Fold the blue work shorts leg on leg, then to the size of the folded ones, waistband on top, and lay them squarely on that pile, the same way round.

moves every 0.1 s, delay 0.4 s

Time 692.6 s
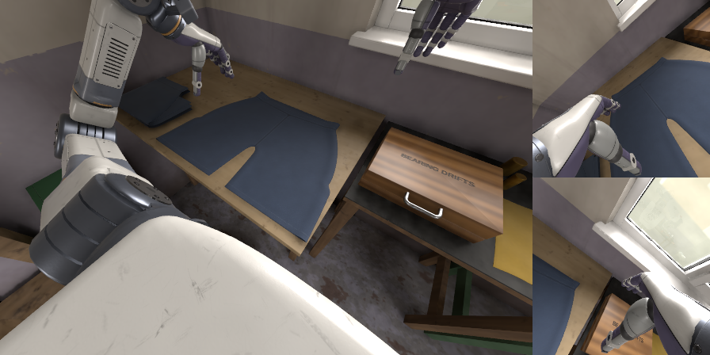C554 R572540354500600500560500580096t515488623i521606624m504606625r487607622l472604602e594515262 L465560371500600500440500420096t515512623i521394624m504394625r487393622l472396602e399571326 E537554

hold
B500504500
B500515500
B500529500
B500543500
B500553500
B500559500
B500561500
B501559500
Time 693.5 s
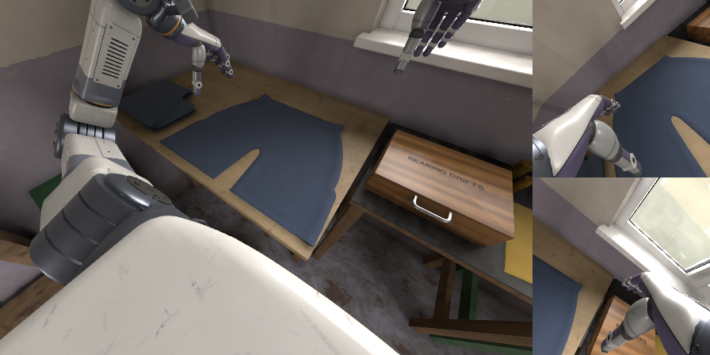C554 R572540354500600500560500580096t515488623i521606624m504606625r487607622l472604602e593515263 L465560371500600500440500420096t515512623i521394624m504394625r487393622l472396602e398571326 E537554

B501554500
B500545500
B500532500
B500518500
hold
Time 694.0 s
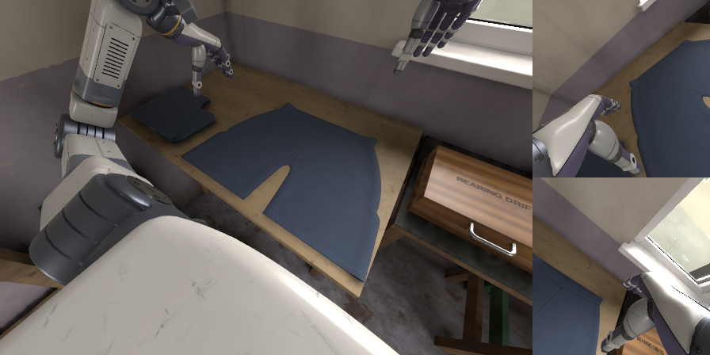C554 R572540354500600500560500580096t515488623i521606624m504606625r487607622l472604602e594515262 L465561371500600500440500420096t515512623i521394624m504394625r487393622l472396602e399571325 E537554

hold
hold
hold
hold
hold
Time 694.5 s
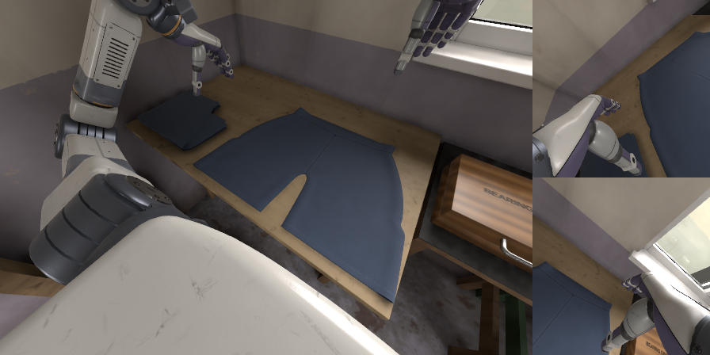C554 R572540354500600500560500580096t515488623i521606624m504606625r487607622l472604602e593515262 L465560371500600500440500420096t515512623i521394624m504394625r487393622l472396602e399571326 E537554

hold
hold
R502500499 L502500500 B500500501
R505500497500501500500 L506500501500501500500 B500500505
R510500494500502500500 L512500502500502500500 B500500510
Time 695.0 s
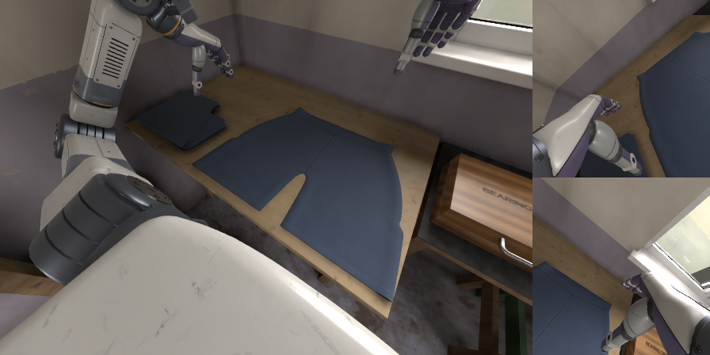C554 R572540354500600500560500580096t515488623i521606624m504606625r487607622l472604602e594515262 L465560371500600500440500420096t515512623i521394624m504394625r487393622l472396602e399571326 E537554

R513500492500503500500 L516500503500503500500 B500500515
R514500491500503500500 L516500503500503500500 B500500516
R513500492500503500500 L514500502500503500500 B500500515
R509500494500502500500 L510500501 B500500510
R505500497 L505500501500501499500 B500500505
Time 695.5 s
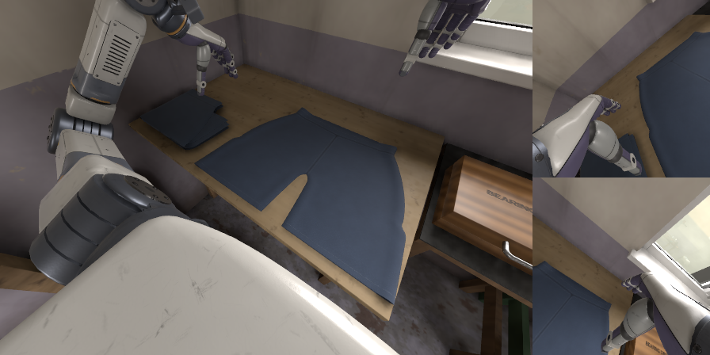C554 R575540352500600500562500578096t515488623i521606624m504606625r487607622l472604602e596515260 L469561371500600500438500422096t515512623i521394624m504394625r487393622l472396602e397566326 E537554

L502500500
R500500500
hold
hold
R500500500 E493500
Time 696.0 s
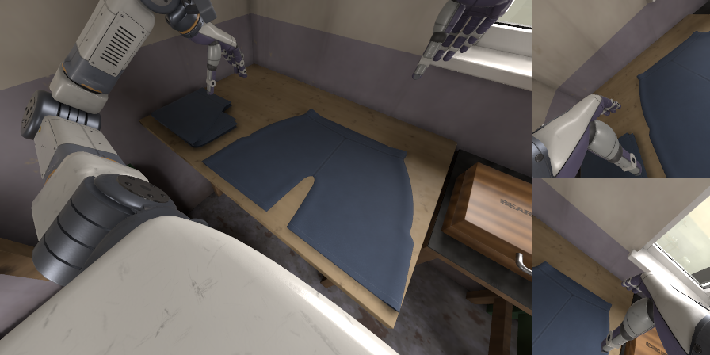C554 R580540349500600500564500577096t515488623i521606624m504606625r487607622l472604602e599516258 L474561372500600500435500424096t515512623i521394624m504394625r487393622l472396602e396559326 E537554

E472500
E439500
E406500
E382500
E373500
E382501
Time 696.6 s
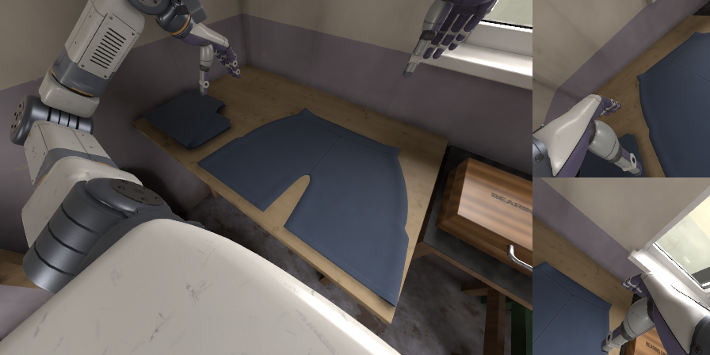C554 R568540356500600500557500582096t515488623i521606624m504606625r487607622l472604602e596516267 L460560369500600500443500418096t515512623i521394624m504394625r487393622l472396602e387559315 E531554

E408501
E444500
hold
hold
hold
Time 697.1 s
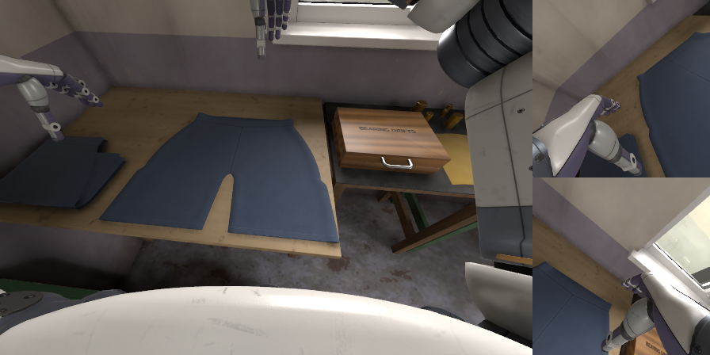C554 R483540373500600500500500600096t515488623i521606624m504606625r487607622l472604602e557516316 L388560322500600500500500400096t515512623i521394624m504394625r487393622l472396602e358559236 E497554

hold
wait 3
R502500501 L501500501 B500500501
R503500501 L502500503 B500500502
R505500501500501500500 L503500504500501500500 B500500504
R506500501 L503500504 B500500505
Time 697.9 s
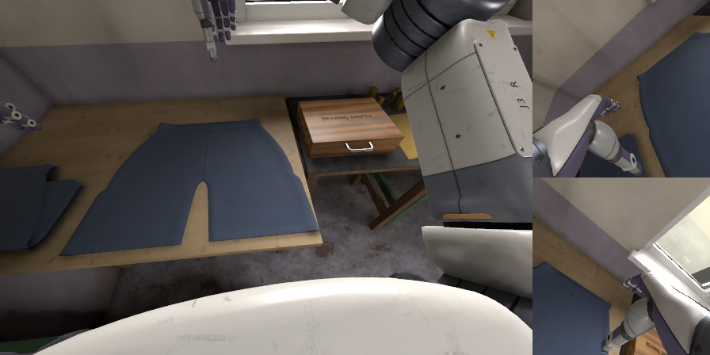C554 R470540370500600500490500600096t515488623i521606624m504606625r487607622l472604602e549516321 L380560311500600500509500400096t515512623i521394624m504394625r487393622l472396602e358559223 E491554

R507500501500502500500 L504500506500502500500 B500500507
R509500501500502500500 L506500507 B500500509
R511500502500502500500 L507500508500502500500 B500500510
R512500503500502500500 L508500510500502500500 B500500511
R514500502500503500500 L509500511500503500500 B500500512
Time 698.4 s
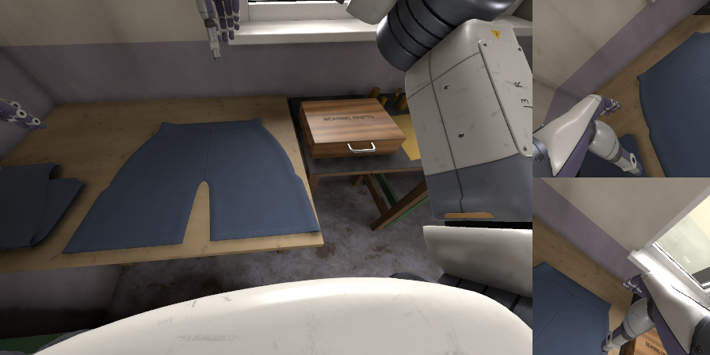C554 R473540371500600500492500600096t515488623i521606624m504606625r487607622l472604602e551516321 L381560313500600500508500400096t515512623i521394624m504394625r487393622l472396602e358556223 E491554

R515500502500503500500 L510501511500503500500 B500500514
R517500502500503500500 L511501512500503500500 B500500515
R517500502500503500500 L511500513500503500500 B500500516
R519500503500504500500 L513500514500504500500 B500500517
R521500502500504500500 L514500515500504500500 B500500519
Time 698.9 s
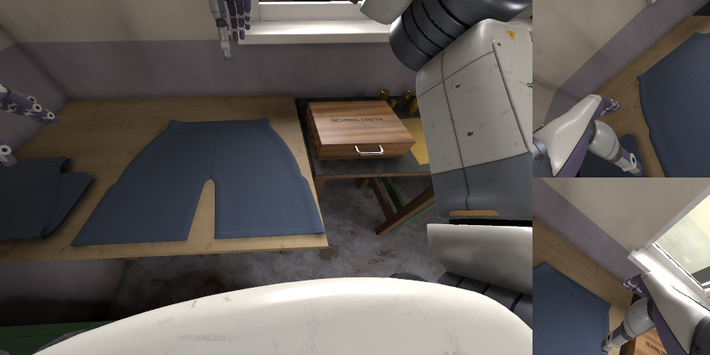C554 R480540372500600500497500600096t515488623i521606624m504606625r487607622l472604602e557516321 L386561318500600500503500400096t515512623i521394624m504394625r487393622l472396602e359562234 E491554

R522500502500504500500 L515500516500504500500 B500500520
R523500502500504500500 L516500516500504500500 B500500520
R524500501500504500500 L517500516500504500500 B500500521
R525500501500504500500 L518500516500505500500 B500500522
R525500500500505500500 L519500517500505500500 B500500523
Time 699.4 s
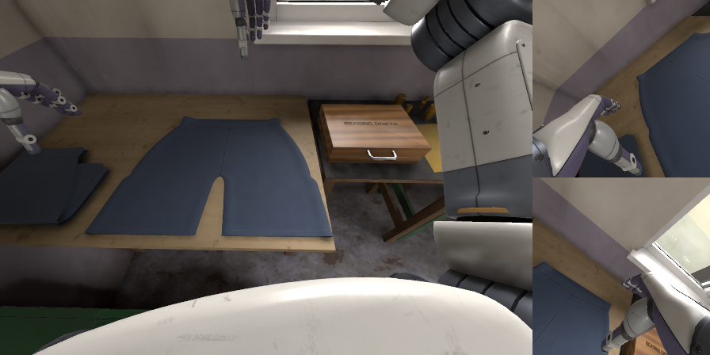C554 R489540373500600500502500600096t515488623i521606624m504606625r487607622l472604602e564516320 L392561325500600500497500400096t515512623i521394624m504394625r487393622l472396602e362566245 E491554

R526500500500505499500 L519500517500505500500 B500500524
R526500500500505499500 L520500517500505500500 B500500524
R527500499499505500500 L520500516500505500500 B500500524
R527500498499505500500 L521500516500505500500 B500500524
R527499498500505500500 L522500516500505500500 B500500525
